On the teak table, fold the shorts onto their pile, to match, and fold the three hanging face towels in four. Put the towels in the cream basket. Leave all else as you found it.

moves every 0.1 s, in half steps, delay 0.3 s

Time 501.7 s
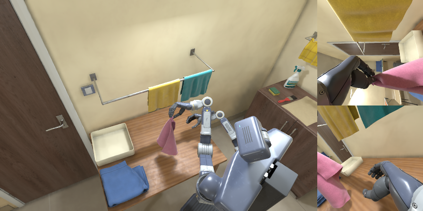C546 R562793484430550449438493578046t515516624i521578626m504577625r488578621l472581610e651804428 L519729449436552443576534445001t516463625i522448626m504447626r488453622l472451609e569758403

R546510530521498484500 L543502533513502493500
R543512527521498484500 L546504533515504493500
R542512526524500484500 L549506535518504490500
R542512523524500484500 L552508535519506488500
R540510522521500484500 L552508533520506491500
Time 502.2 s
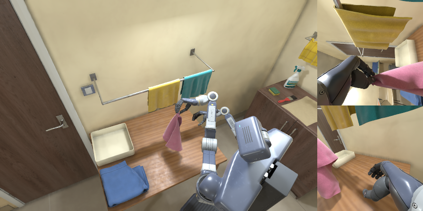C546 R576797493440568459435488575047t515516624i521578626m504577625r488578621l472581610e657800433 L531730459438560449577535447001t516463625i522448626m504447626r488453622l472451609e574747404

R532510516518500487500e518490504 L546508527518504492500
R524508512515500490500e516492501 L536504523515504493500
R516504507511500491500e507496501 L524502515511504494500
R509500503507500493500 L514502505507502496500
L506502500
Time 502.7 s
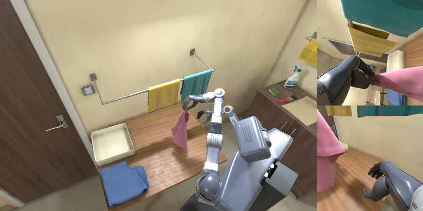C546 R586802500450582473433483572047t515516624i521578626m504577625r488578621l472581610e661798434 L544732470442572463578537450001t516463625i522448626m504447626r488453622l472451609e579735404

L501498496501500499500
hold
hold
hold
hold
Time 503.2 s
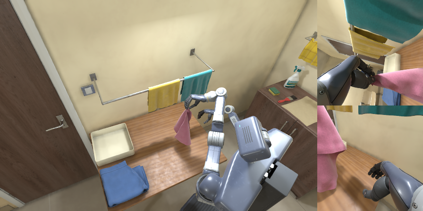C546 R588802501454585477432483572047t515516624i521578626m504577625r488578621l472581610e662797434 L547733472443575467578537450001t516463625i522448626m504447625r488453622l472451609e580730403

hold
L497498494
hold
L498498493
hold
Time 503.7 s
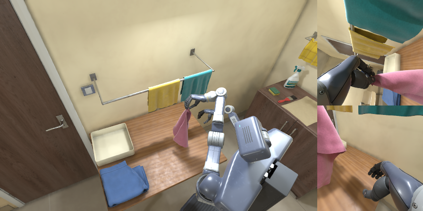C546 R588802501454585476432483572047t515516624i521578626m504577625r488578621l472581610e662797434 L547733472443575467578537450001t516463625i522448626m504447625r488453622l472451609e580730404

hold
hold
hold
R501500499 L501504496
R503500497503500500500 L503508497
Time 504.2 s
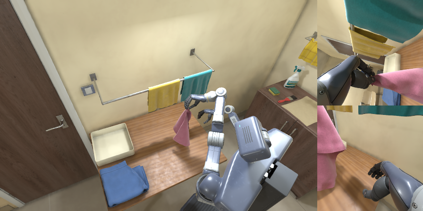C546 R588802501454585476432483572047t515516624i521578626m504577625r488578621l472581610e662797434 L547733472443575467578537450001t516463625i522448626m504447625r488453622l472451609e580731404

R504500498504500498500 L506518497501502499500
R504502498507500496500 L510526498504502498500
R506502500508500494500 L511536500
R506504500508498494500 L510542498504502498500
R504504501508498494500 L508548497
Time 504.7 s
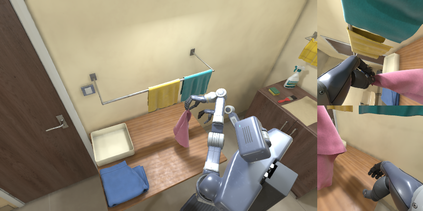C546 R589803502454586478432482571047t515516624i521578626m504577625r488578621l472581610e662798433 L548736472443576468578537450001t516463625i522448626m504447625r488453622l472451609e581733403

R503504500508500494500 L506548497503502497500
R503504497508500494500 L501546496e508534491
R501504496508500494500 L498548493
R498506496508500494500 L497548489
R497506494505498494500 L493548485501502501500
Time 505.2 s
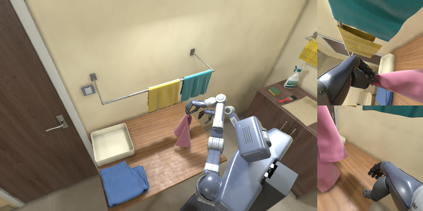C546 R590804503459590485431481569047t515516624i521578626m504577625r488578621l472581610e662798432 L550748473444578471578537450001t516463625i522448626m504447625r488453622l472451609e582743402

R496504493505498494500 L485548481
R494504492507500496500 L482548478
R494506492507500496500 L478546474
R494506492507498496500 L475546471
R493504490507498496500 L471546470500502500500
